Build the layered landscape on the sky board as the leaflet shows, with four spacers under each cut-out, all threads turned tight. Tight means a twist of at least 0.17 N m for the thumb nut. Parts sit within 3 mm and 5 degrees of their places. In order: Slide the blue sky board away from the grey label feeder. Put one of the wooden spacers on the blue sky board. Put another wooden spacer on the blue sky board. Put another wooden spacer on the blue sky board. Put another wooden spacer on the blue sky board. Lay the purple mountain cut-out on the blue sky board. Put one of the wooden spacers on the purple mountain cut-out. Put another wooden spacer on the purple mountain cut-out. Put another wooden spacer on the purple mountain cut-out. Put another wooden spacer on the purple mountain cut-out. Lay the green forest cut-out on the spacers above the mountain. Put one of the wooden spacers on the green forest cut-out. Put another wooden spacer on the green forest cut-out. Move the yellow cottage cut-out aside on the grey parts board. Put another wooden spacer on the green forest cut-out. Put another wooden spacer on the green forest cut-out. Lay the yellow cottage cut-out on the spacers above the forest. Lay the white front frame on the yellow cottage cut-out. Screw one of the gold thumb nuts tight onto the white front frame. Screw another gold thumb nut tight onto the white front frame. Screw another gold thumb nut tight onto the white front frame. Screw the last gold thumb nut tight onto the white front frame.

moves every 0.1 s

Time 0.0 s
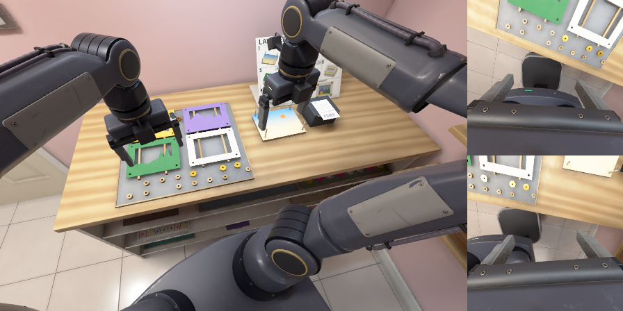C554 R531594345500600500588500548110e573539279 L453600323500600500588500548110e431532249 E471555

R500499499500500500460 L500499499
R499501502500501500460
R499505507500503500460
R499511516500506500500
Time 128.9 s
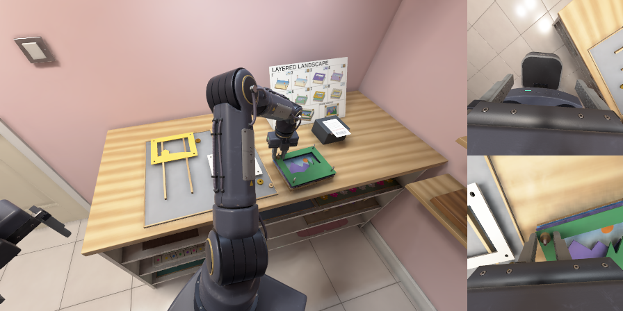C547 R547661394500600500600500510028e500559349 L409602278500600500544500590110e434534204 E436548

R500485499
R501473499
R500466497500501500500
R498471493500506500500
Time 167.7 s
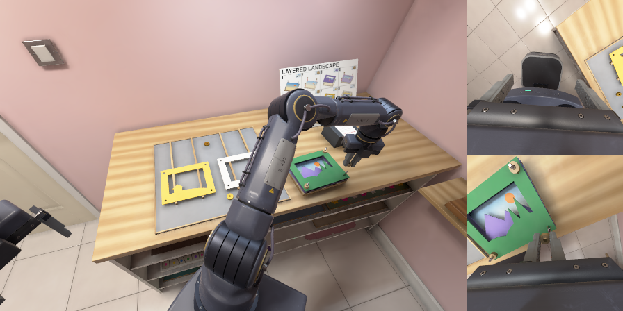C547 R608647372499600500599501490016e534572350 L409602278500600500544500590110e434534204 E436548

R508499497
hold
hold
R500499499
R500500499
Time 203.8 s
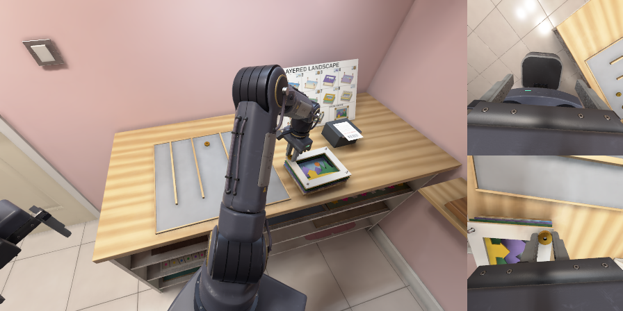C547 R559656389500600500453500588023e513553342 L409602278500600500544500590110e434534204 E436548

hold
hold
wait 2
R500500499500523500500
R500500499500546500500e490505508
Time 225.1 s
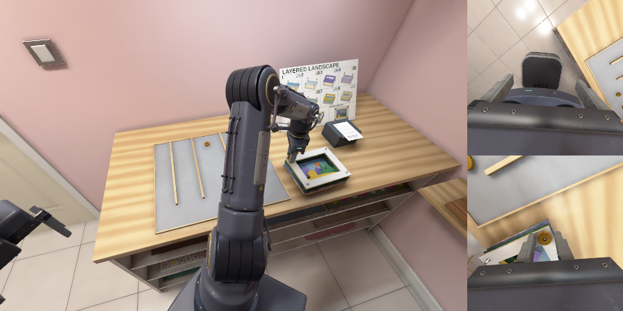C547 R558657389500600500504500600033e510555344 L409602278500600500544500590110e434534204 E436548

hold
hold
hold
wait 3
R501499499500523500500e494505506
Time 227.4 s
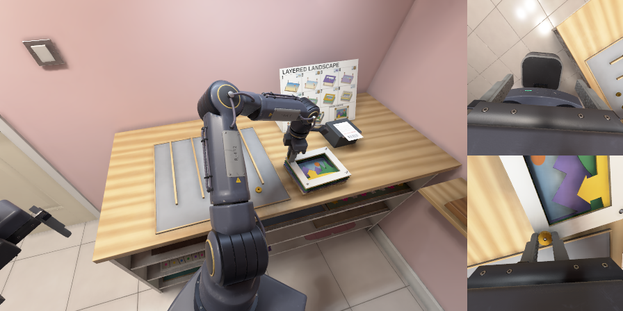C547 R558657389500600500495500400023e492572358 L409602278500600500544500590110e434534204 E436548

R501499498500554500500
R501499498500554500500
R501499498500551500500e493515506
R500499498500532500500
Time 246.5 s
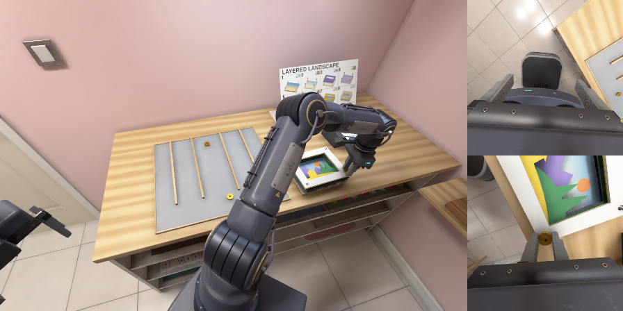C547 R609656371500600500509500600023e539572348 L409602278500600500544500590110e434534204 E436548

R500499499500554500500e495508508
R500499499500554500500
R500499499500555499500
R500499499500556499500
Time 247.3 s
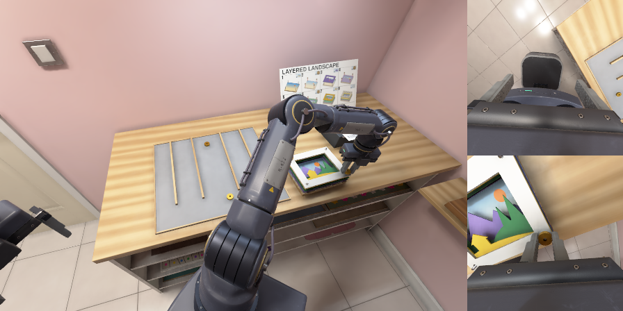C547 R609656371500600500600500494023e535578353 L409602278500600500544500590110e434534204 E436548

R499499499500555500500
R499499499500554500500e496510507
R499499499500554500500
R499499500500555500500
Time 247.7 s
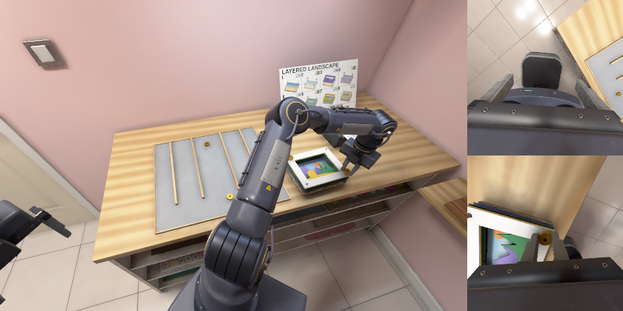C547 R609656371500600500555500417023e534581356 L409602278500600500544500590110e434534204 E436548

R499499500500555500500
R499499499500555500500e497510506
R499500499500555500500
R499499500500555500500
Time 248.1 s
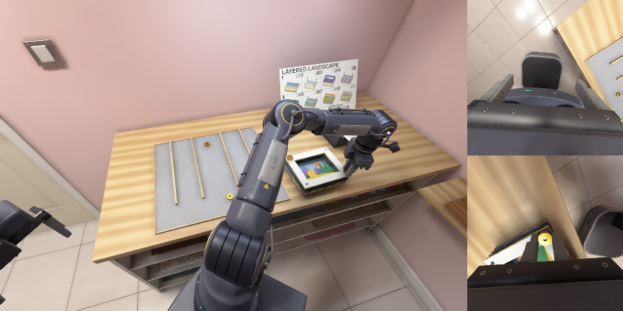C547 R609656371500600500476500403023e533585358 L409602278500600500544500590110e434534204 E436548

R499499500500555500500
R500500499500555500500e498509504
R500499499500554500500
R500499499500555500500
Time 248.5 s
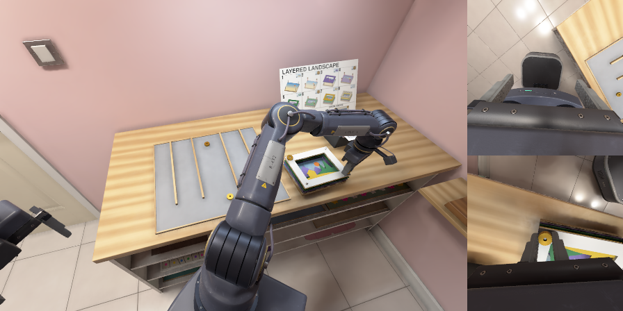C547 R609656371500600500412500452023e532588359 L409602278500600500544500590110e434534204 E436548

R500499499500554500500e499509504
R500499499500554500500
R500499499500555500500
R500499499500554500500e500509503
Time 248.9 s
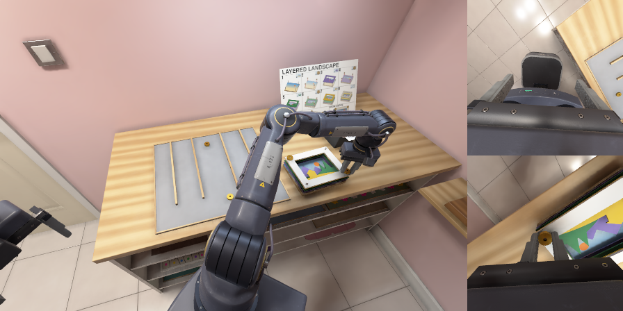C547 R609656371500600500405500531023e532590360 L409603278500600500544500590110e434534204 E436548

R500499499500555500500
R500499499500551500510
R501499498500532500500
R501499498500511500500
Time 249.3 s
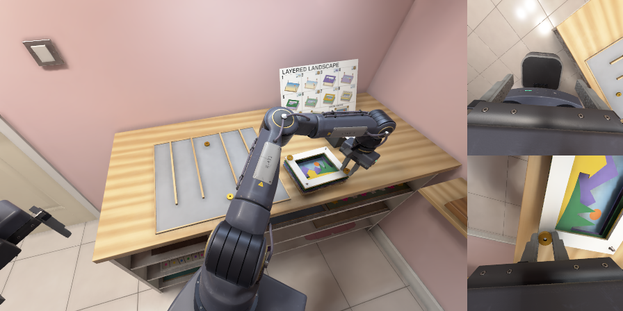C547 R609656371500600500445500584023e531593361 L409602278500600500544500590110e434534204 E436548

hold
R500500499500496500500
R499500499500477500500e501500500
R499499499500456500500
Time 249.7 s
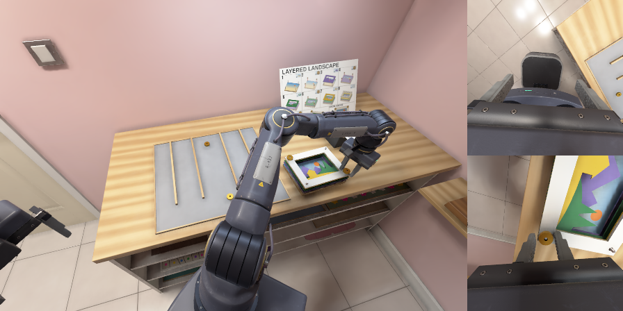C547 R609656371501600500435500576033e531592361 L409602278500600500544500590110e434534204 E436548

R500499499500447500500e502495498
R500499499500446500500
R500499499500446500500e502495498
R500499499500446501500
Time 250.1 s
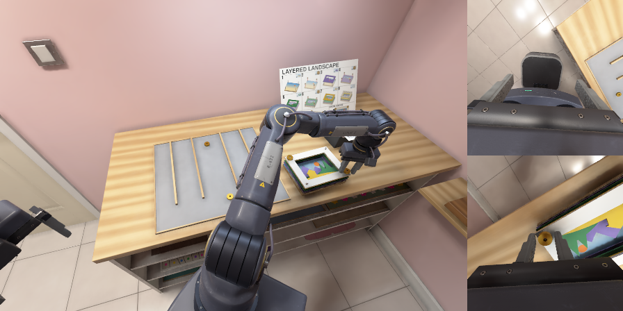C547 R609656371501600500401501515033e531590360 L409602278500600500544500590110e434534204 E436548

R500499499500447500500
R500499499500445500500e501494497
R500499499500445500500
R500499499500446500500
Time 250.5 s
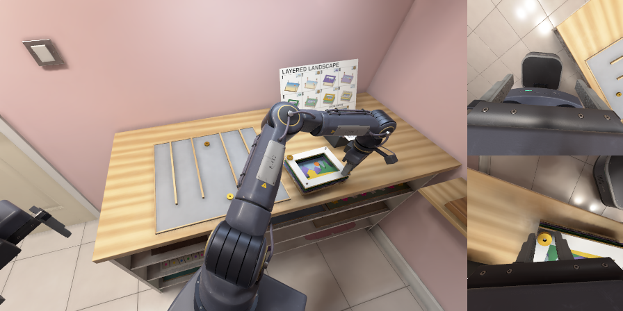C547 R609656371500600500428500430033e532587359 L409602278500600500544500590110e434534204 E436548

R500499499500446500500e502494497
R500499499500445500500
R500499499500446500500
R500499499500447500500e503495497
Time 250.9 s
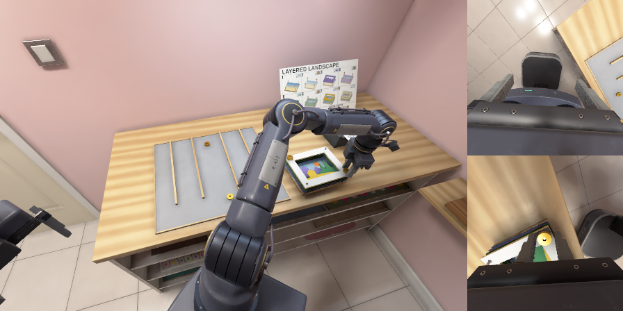C547 R609656371500600500502500400033e533583357 L409602278500600500544500590110e434534204 E436548

R499499499500446500500
R499500499500445500500
R500499499500445500500
R500499499500446500500e503495496
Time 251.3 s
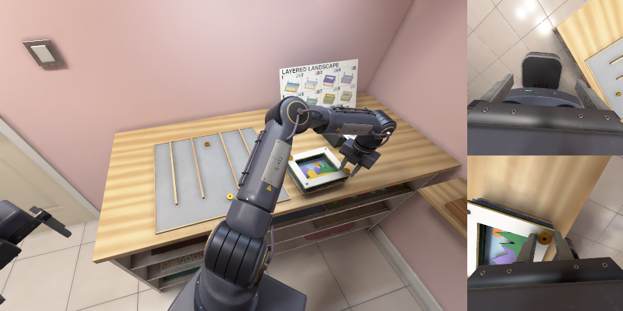C547 R609657371500600500574500433033e534580355 L409603278500600500544500590110e434534204 E436548

R500499499500445500500
R500499499500446500500
R500498499500446500500
R500499499500445500500e503495496
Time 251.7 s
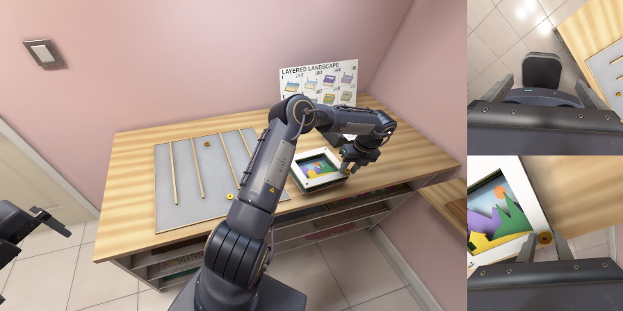C547 R609656371500600500600500509033e536577352 L409602278500600500544500590110e434534204 E436548

R500499500500445500500
R500500499500445500500
R500499499500445500500
R500499499500446500500e503495495
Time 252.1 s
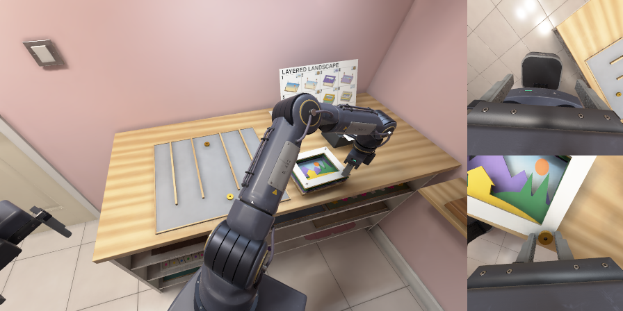C547 R609657371500600499561501579033e538574350 L409603278500600500544500590110e434534204 E436548

R500499499501446500500
R499499499501450500500
R500499499500469500500
R500499500500488500500
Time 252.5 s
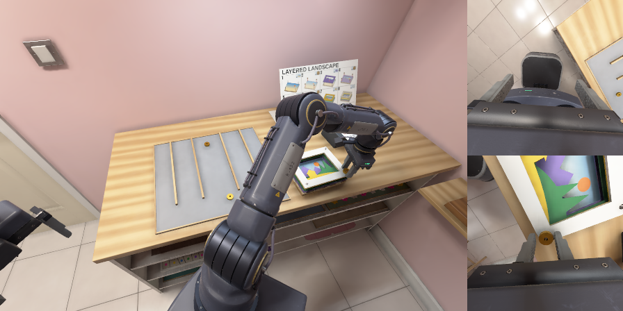C547 R609657371500600500498500600033e539572347 L409603278500600500544500590110e434534204 E436548

hold
R500499499500501500467
hold
hold
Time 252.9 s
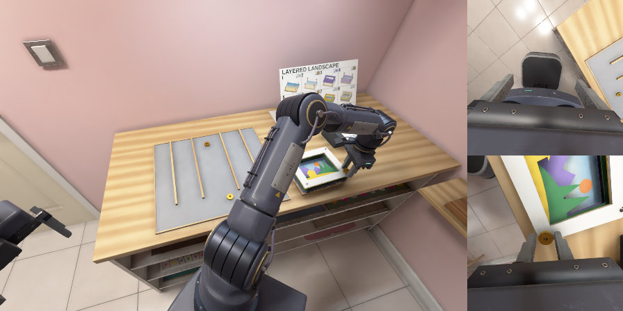C547 R609657371500600499497500600033e539572347 L409603278500600500544500590110e434534204 E436548

hold
hold
hold
hold
hold
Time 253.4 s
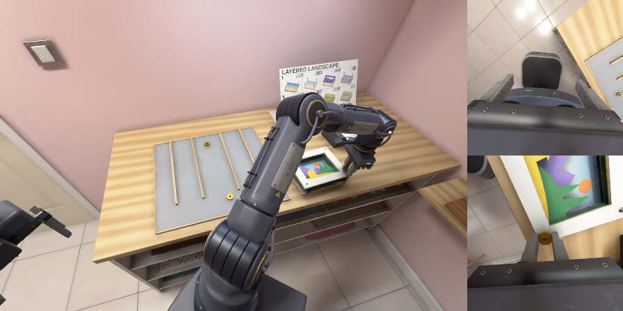C547 R609657371500600500497500600023e539572347 L409603278500600500544500590110e434534204 E436548

R500499499500522500500
R500499498500545500500e495507507
R500499499500553499500
R500499499500554499500
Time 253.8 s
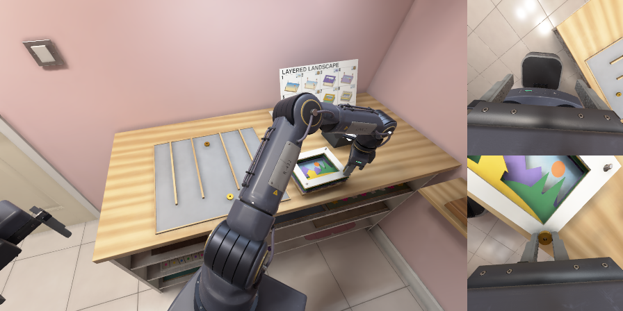C547 R609657371500600500548500588023e538574350 L409603278500600500544500590110e434534204 E436548

R500499499500555500500
R500499499500555500500
R500499499500554500500e495509507
R500499499500554500500
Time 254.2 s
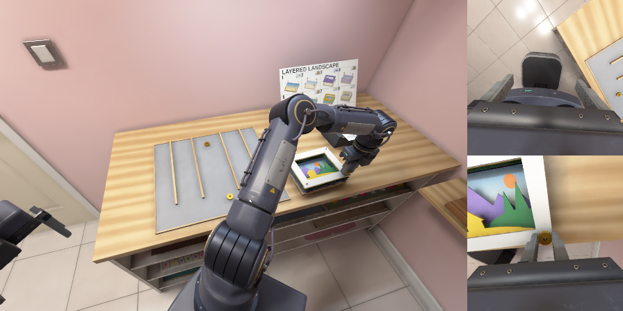C547 R609656371500600500599500514023e536576352 L409602278500600500544500590110e434534204 E436548

R500499499500555500500
R500499499500554500500
R500499499500555500500e496510507
R500499499500554500500
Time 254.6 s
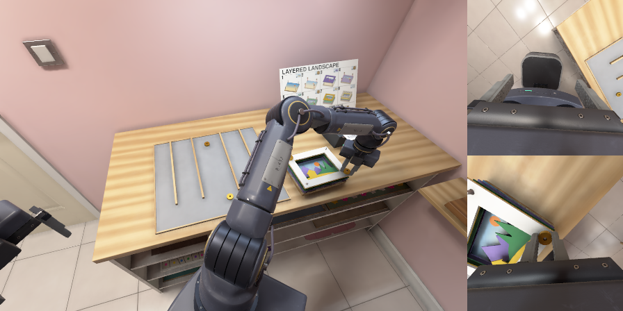C547 R609657371500600500577500437023e535580355 L409602278500600500544500590110e434534204 E436548

R500499499500554500500
R500499499500554500500
R500499499500555500500e497510506
R500499499500554500500
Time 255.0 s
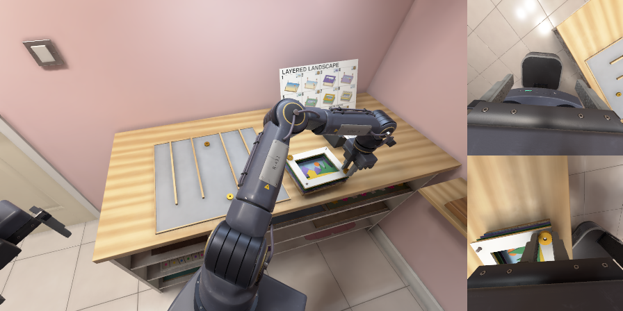C547 R609657371500600500507500400023e533583357 L409603278500600500544500590110e434534204 E436548

R500499499500555500500
R500499499500554500500
R500499499500554500500e498510505
R500499499500554500500
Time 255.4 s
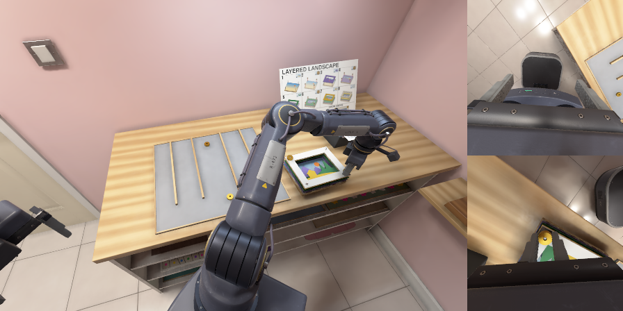C547 R609657371500600500439500421023e532586359 L409603278500600500544500590110e434534204 E436548

R500499499500555500500
R500499499500554500500e499508503
R500499499500554500500
R500499499500554500500
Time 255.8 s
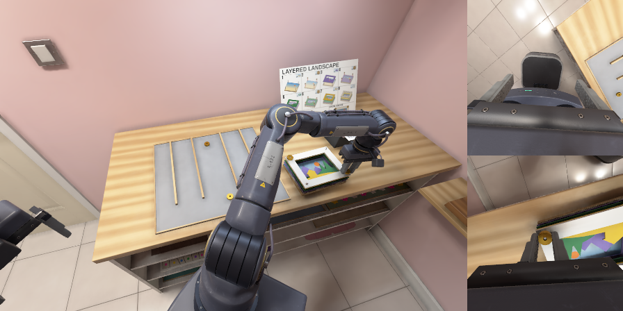C547 R609657371500600500400500501023e532589360 L409602278500600500544500590110e434534204 E436548

R500499499500554500500e500509503
R500499499500554500500
R500499499500554500500
R500499499500551500510e500509503
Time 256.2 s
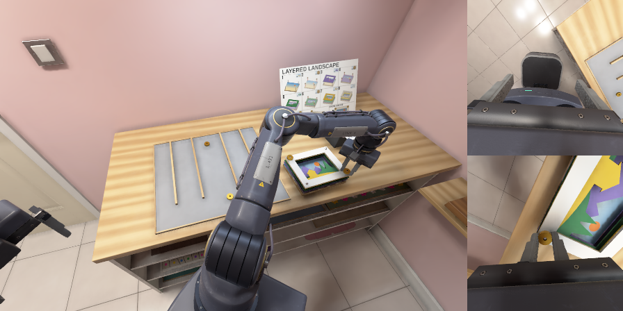C547 R609656371500600500432500573023e531592361 L409602278500600500544500590110e434534204 E436548

R500499499500533500500
R500499499500511500500
hold
R500499498500496500500
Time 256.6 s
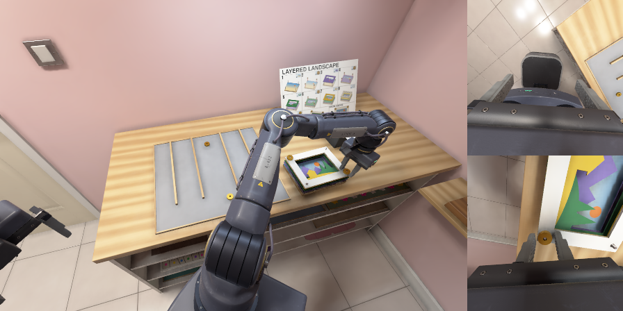C547 R609657371500600500447500584033e531594362 L409603278500600500544500590110e434534204 E436548

R500499498500477500500
R500499499500457500500
R500500499500447500500e501495498
R500500499500445500500
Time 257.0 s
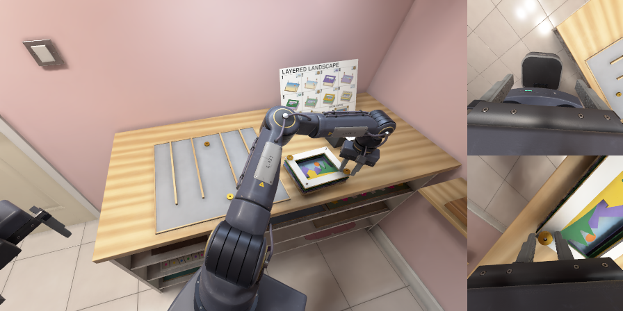C547 R609657371500600500407500536033e531592361 L409602278500600500544500590110e434534204 E436548

R500499499500446500500
R500498499500446500500e502495498
R499499499500445500500
R499500499500445500500
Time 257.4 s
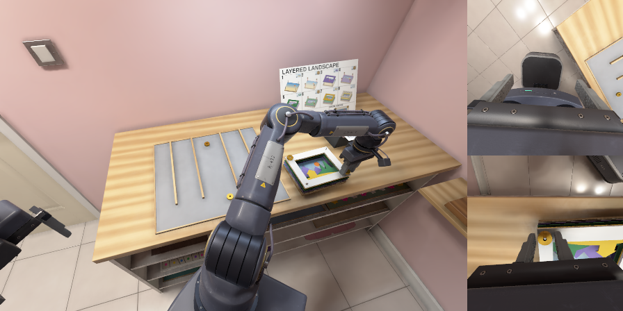C547 R609657371500600500410500456033e532589360 L409602278500600500544500590110e434534204 E436548

R500499499500445500500e503494497
R500499499500446501500
R500499499500445500500
R500499499500446500500e502494497
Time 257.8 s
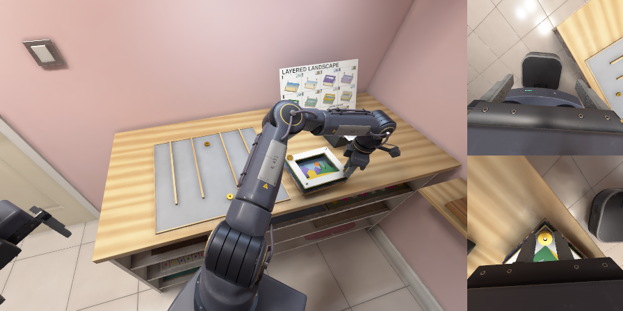C547 R609657371500600500471500404033e533585358 L409602278500600500544500590110e434534204 E436548

R500499499500445500500
R500499499500445500500
R500499499500445500500e502494496
R500499499500445500500
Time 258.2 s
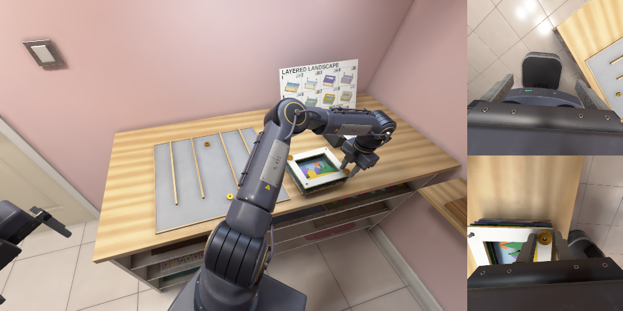C547 R609657371500600500550500413033e534582356 L409603278500600500544500590110e434534204 E436548

R500499499500445500500
R500498499500445500500
R499499499500446500500e502496497
R500499499500446500500
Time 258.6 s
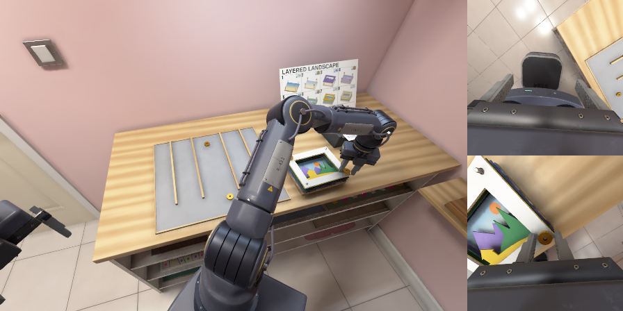C547 R609657371500600500598500478033e535579354 L409602278500600500544500590110e434534204 E436548

R500500499500445500500
R500499499500445500500
R500499499500446500500
R500499499500447500500e503495495
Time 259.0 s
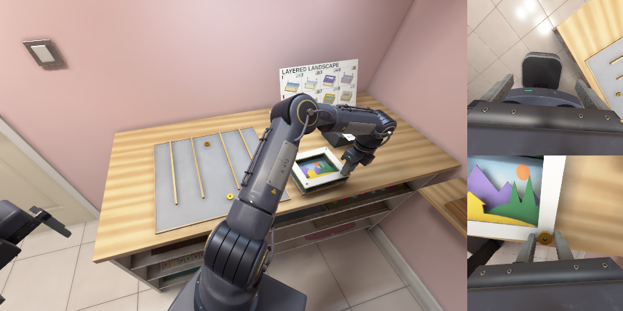C547 R609657371500600500582500557033e537575351 L409602278500600500544500590110e434534204 E436548

R500499499500446500500
R500499499501446500500
R500499499501445500500
R500499499500450500500e502496496
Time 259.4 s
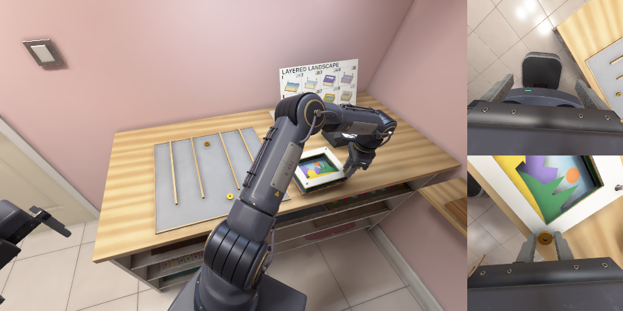C547 R609657371500600500515500599033e539572348 L409602278500600500544500590110e434534204 E436548

R500499499500468500500
hold
hold
R500499499500500499467
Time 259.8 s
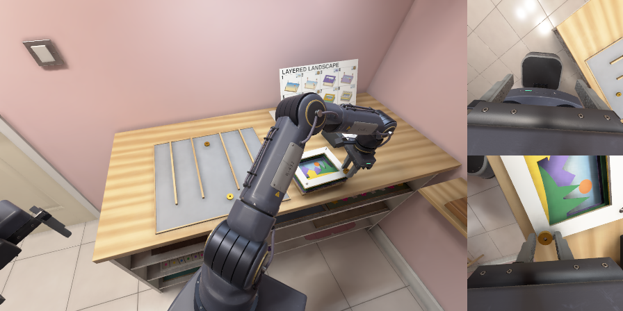C547 R609657371500600500496500600033e539572348 L409602278500600500544500590110e434534204 E436548

hold
hold
hold
hold
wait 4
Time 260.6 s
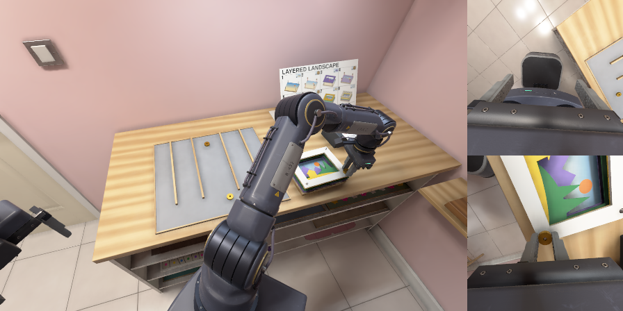C547 R609657371501600500496500600023e538572348 L409602278500600500544500590110e434534204 E436548

R500499499500523500500
R500499499500546500500
R500499499500554500500
R500499499501554500500
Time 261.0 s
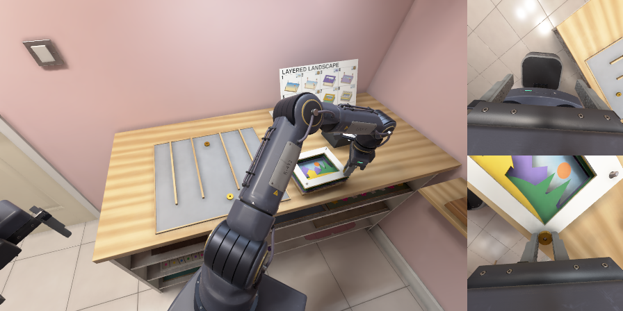C547 R609657371500600499549500587023e538574349 L409602278500600500544500590110e434534204 E436548

R500499499501554500500e496509508
R500499499500555500500
R500499499500554500500
R500499499500553500500
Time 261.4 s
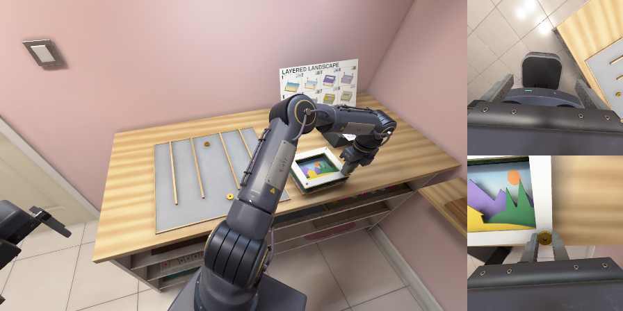C547 R609657371500600500597500523023e536577352 L409602278500600500544500590110e434534204 E436548

R500499499500553500500e496509507
R500499499500555500500
R500499499500554500500
R500499499500555500500
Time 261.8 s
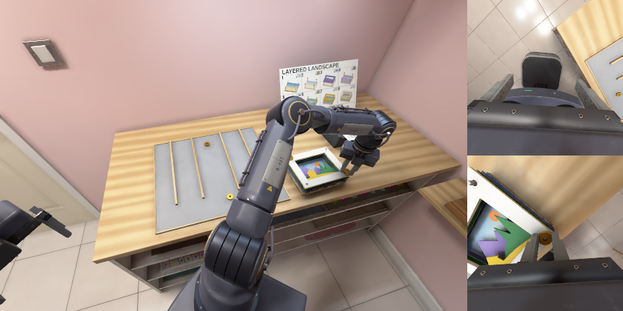C547 R609657371500600500584500445023e535580355 L409603278500600500544500590110e434534204 E436548

R500499499500554500500e497510506
R500499499500555500500
R500499499500555500500
R500499499500555500500
